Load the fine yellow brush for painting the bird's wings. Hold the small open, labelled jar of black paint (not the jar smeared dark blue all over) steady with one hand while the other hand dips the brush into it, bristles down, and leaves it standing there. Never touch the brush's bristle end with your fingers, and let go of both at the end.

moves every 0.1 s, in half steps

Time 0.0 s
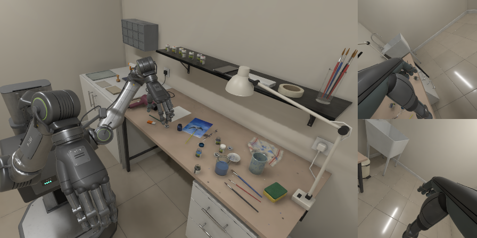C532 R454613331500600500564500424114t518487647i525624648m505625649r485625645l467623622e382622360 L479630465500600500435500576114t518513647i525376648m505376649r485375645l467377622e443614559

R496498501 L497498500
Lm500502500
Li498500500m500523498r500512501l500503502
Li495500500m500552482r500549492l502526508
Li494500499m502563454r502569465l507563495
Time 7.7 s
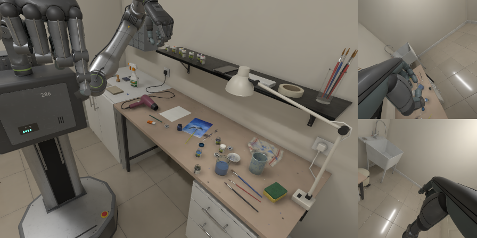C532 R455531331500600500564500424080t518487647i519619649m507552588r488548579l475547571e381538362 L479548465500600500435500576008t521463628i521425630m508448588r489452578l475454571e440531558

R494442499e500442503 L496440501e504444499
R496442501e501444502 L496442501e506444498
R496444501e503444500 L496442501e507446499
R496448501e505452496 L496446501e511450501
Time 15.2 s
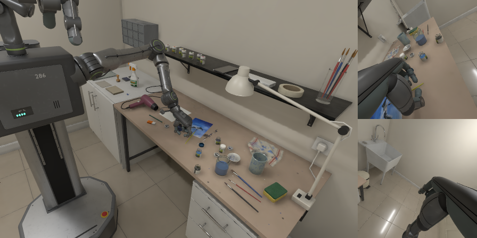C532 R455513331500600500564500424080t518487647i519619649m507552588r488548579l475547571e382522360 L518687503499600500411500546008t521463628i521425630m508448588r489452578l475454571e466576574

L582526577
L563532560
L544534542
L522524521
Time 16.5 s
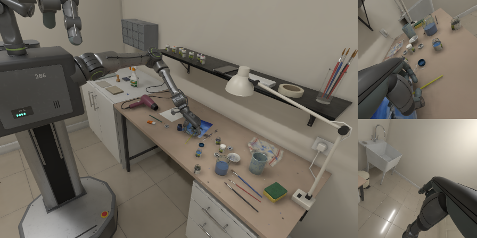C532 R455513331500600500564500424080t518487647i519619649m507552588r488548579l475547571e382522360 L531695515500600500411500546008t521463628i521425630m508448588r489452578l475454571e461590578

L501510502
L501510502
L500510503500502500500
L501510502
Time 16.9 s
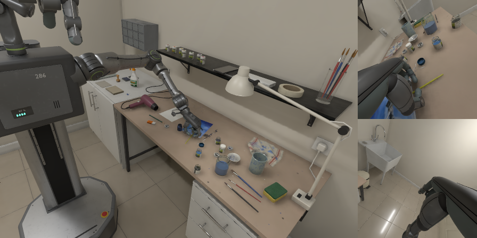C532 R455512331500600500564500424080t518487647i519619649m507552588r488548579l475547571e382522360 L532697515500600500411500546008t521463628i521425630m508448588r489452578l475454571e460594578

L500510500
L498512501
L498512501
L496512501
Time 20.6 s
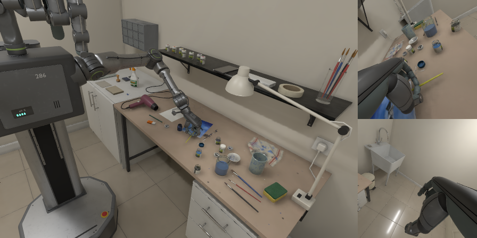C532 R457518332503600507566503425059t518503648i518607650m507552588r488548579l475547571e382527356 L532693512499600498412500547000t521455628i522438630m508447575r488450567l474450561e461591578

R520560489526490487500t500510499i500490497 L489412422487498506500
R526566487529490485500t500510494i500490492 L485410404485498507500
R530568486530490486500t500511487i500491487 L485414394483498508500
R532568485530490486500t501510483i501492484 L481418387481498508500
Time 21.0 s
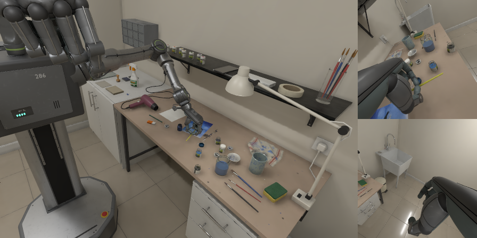C532 R461527330510597521570508429039t518516642i518594641m507552588r488548579l475547571e383537348 L531681498496600491411501546000t521455628i522438630m508447575r488449567l473450561e469576571

R533568487530490486500i501492489 L480424385481496508500
R531568488530488483500t501505492i502491494 L478430382478496507500
R530568489530490483500t501507497i502490499 L477434378478496507500
R525568490530490483500t501510499i501494500 L475440376476496509500
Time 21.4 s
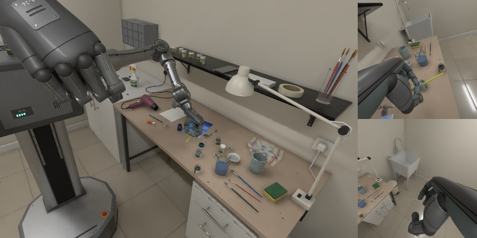C532 R468539329516591539576514437022t520527628i521581630m507552588r488548579l475547571e383547342 L528669476492597478410502543000t521455628i522438630m508447575r488449567l473450561e473575567

R525568493530490483500t501508500i500496500 L474442375476498509500
R522570495530490483500t499496500i500498499r500500499 L471446374475498510500
R522570498530490483500t499496500 L470446373475498510500
R520570502530490483500t500500499i500499500 L470448373472496510500
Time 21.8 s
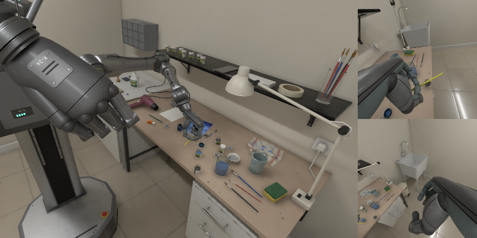C532 R473550329521581555581517444020t520527628i521579629m507552588r488548578l475547571e382560336 L524660455487593465409503541000t521455628i522438630m508447575r488449567l473450561e475593565

R517570505529490485500 L469450371472496510500
R515570506529490485500t501505500 L467454373470496511500
R513570510530490486500t500501500i500498499 L464456372470496511500
R512570511532488485500t500502499i500496498m500500498r500501498l500500498 L464458372470496511500
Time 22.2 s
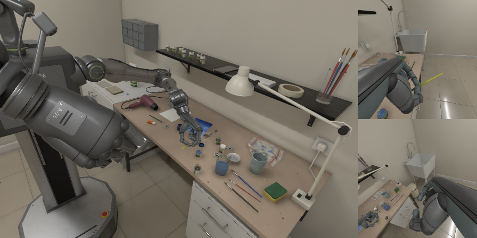C532 R476561330523569568585519452015t520532628i521578629m507552588r488548578l475547571e381573332 L519653433483585451408503538000t521455628i522438630m508447575r488449567l473450561e478614555

R511570514532488485500t500501500i499500500m501500500r500500501l500499500 L462458372470494511500
R510572515530490483500i500499500m500500501r500500501l500500501 L459462372470496511500
R508572517530490483500t500501501i500502501l500500501 L454464373470496511500
R506572521530490483500 L453470377470496511500
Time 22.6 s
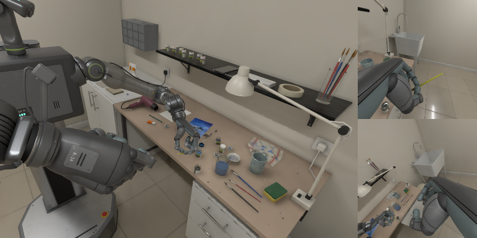C532 R479573333524554580590519460014t520533628i521578630m507552588r489548579l475546571e379587331 L512647412479575437407503535000t521455628i522438630m508447575r488449567l473450561e479636537

R505570522529490485500 L453472381470494511500
R503572523530490486500 L451476388470494511500
R501572527530490486500 L451478393470494511500
R501572530530490483500 L450480402470496511500
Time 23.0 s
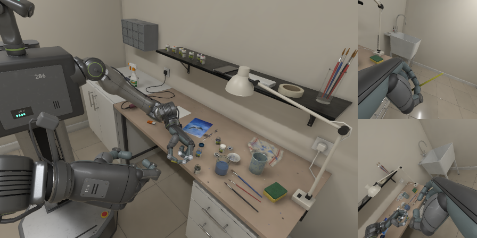C532 R480584338523538589593517469014t520534628i521578630m507552588r489548579l475546571e377601332 L505643393476562425405503532000t521455628i522438630m508447575r488449567l473450561e475654516

R498572532530490483500 L450480412470496511500
R495572535529490485500 L450480425472496510500
R493572539530490486500 L449480436472494510500
R493572542530490486500 L449480449472494510500
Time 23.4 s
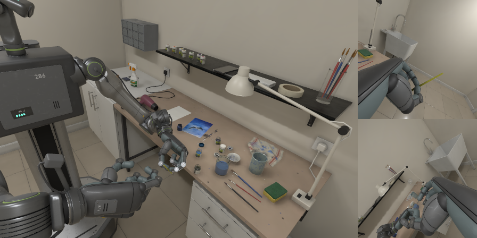C532 R480595343520521596596513477014t520534628i521578630m507552588r489548579l475546571e376615336 L497639380475548416404502529000t521455628i522438630m508447575r488449567l473450561e466665501

R489572544532488485500 L448480460470494511500
R488572546530488483500 L448482470470496511500
R488572548529490485500 L447482478470496511500
R489572547529490485500 L448482486470496511500
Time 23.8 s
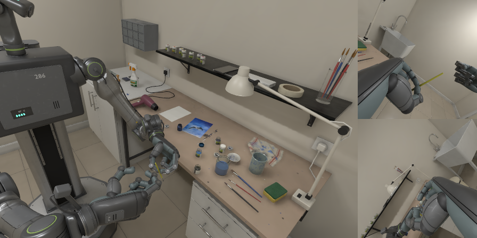C532 R478606351515503599598508485014t520534628i521578630m507552588r489548579l475546571e374628342 L489636375475532409404500527000t521455628i522438630m508447575r488449567l473450561e456674494

R489570547529490485500 L449482487473496511500
R491566540527490486500 L449482482473496511500
R495558535524492488500 L449482472473496511500
R497550525521492491500 L456486464476496509500
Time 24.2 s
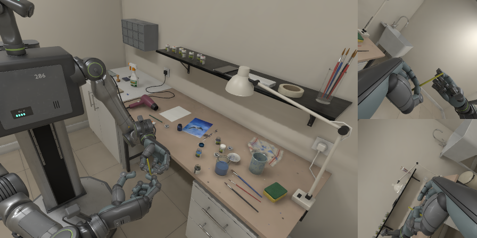C532 R477616357510488599600502491014t520534628i521578630m507552588r489548579l475546571e373636349 L481633371476516404403498524000t521455628i522438630m508447575r488449567l473450561e443681488

R499540518517494492500 L465488459481496508500
R499526511511496494500 L477490468488498504500
hold
hold
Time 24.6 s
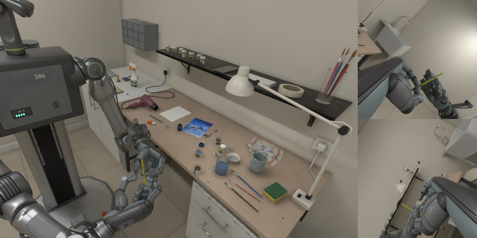C532 R478621359507481598600500493014t520534628i521578630m507552588r489548579l475546571e375637352 L478631366476509403403497523000t521455628i522438630m508447575r488449567l473450561e434684480

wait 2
R496498501
hold
L497498500
R494496502
hold
R493496501
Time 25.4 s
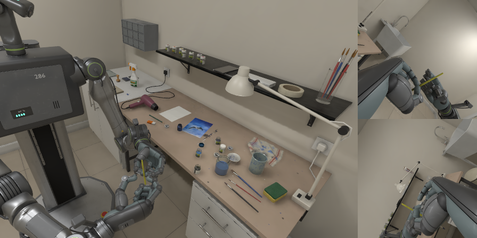C532 R478621359507481598600500493014t520534628i521578630m507552588r489548579l475546571e375637352 L478631366476509403403497523000t521455628i522438630m508447575r488449567l473450561e434684480

hold
hold
hold
R496496511501500502500i500499500
R495494522t500504500i500496500
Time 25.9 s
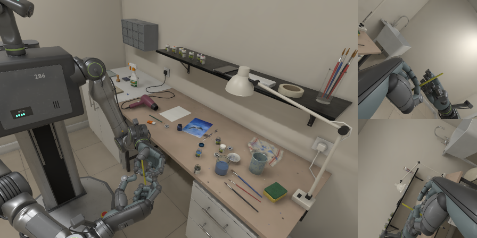C532 R477620359507481598600500493014t520534628i521578630m507552588r489548579l475546571e374637352 L478631366476509403403497523000t521455628i522438630m508447575r488449567l473450561e434684480

R496492537500500503500t500505500i500495500
R498490545500498503500
R498490545500498503500
R498492535t500497499
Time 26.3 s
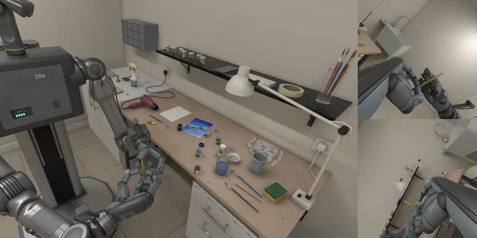C532 R477620366507481598600502494007t520538628i521574630m507552588r489548579l475546571e374641356 L478631366476509403403497523000t521455628i522438630m508447575r488449567l473450561e434684480

R498492522t501499499i501496499m500500498r500500498l500500499
Ri500499500m500501500r499500500l501500500
Rt500499500i500499499m500500501
Rt500502500i500497499m500500499r500500499l500500499
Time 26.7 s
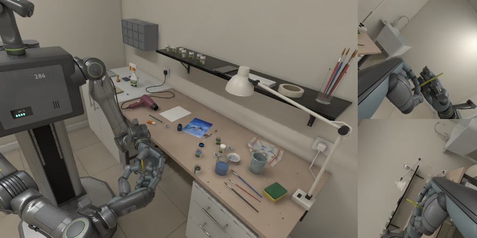C532 R478619368506481598600502494006t521537628i521571629m507551587r488548578l475546570e374643358 L478631366476509403403497523000t521455628i522438630m508447575r488449567l473450561e434684480

Rt500500501i499500500m500500501r500500501l500501500
Rt500502500i500498500m500501500r501500500
Rm500500501r500500501l500500501
R496496501t500505500i501495500
hold
Rt500504500i501495500 Lt501495498i502506496
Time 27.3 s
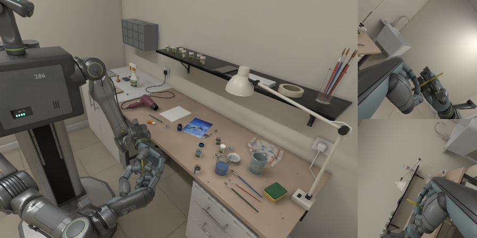C532 R478619368506481598600502494000t521542628i522567630m507551588r488548579l474547571e374643358 L478631366476509403403497523000t521455628i522438630m508447575r488449567l473450561e434684480

Rt499503500i500495500
Rt500503500i500495500
Rt500504500i500496500
Rt500500499i500499499
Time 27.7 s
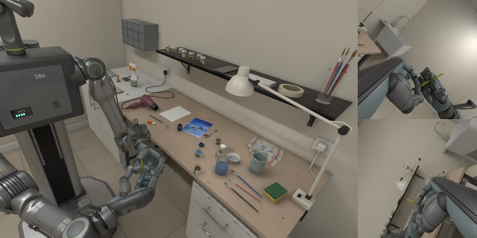C532 R478619368506481598600502494000t521544629i522564630m507551588r488548579l474547571e374643358 L478631366476509403403497523000t522455628i524438630m508447575r488449567l473450561e434684480

Rt501503497i501497497m500500498r500501498l501500498
Rt501506496i502494496m500500496r500500496l501500497
hold
Rt501507497i501494497m500500496r500500496l501501497
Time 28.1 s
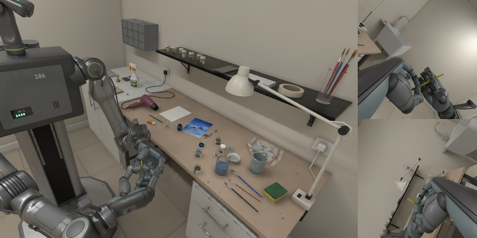C532 R477619368506481598600502494000t521545627i524562629m507551584r488548575l475547568e374643358 L478631366476509403403497523000t522455628i524438630m508447575r488449567l473450561e434684480

Rm500500496r500500497l501501497 Li500506496
Ri500494497m500500496r500500497l501501497 Lt500499504i499500504m500501504
Rm500500496r500501497l500500497 Lt501511514i497479518m499502526r500500501
Rm500500496r500501497l500500497 Lt498537521i500456522m498483558r500501502l501501502
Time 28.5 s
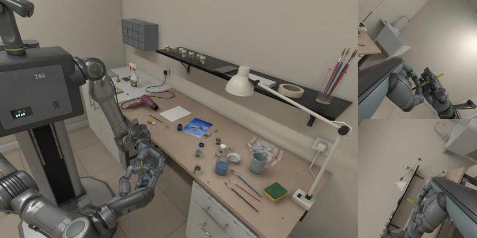C532 R478619368506481598600502494000t521545627i523562629m508552579r488548571l475548564e374643358 L478631366476509403403497523006t522462638i522426644m507451593r488449567l474450561e434684480

Lt496550514i504447512m499445564r500501506l501503506
Rm500501497r500501497l500501498 Lt498540504i504460503m501436542r501502509l501503507
Lt499523498i503458497l500501503
Lt499510498i503486497m501479501r500499504l501500502
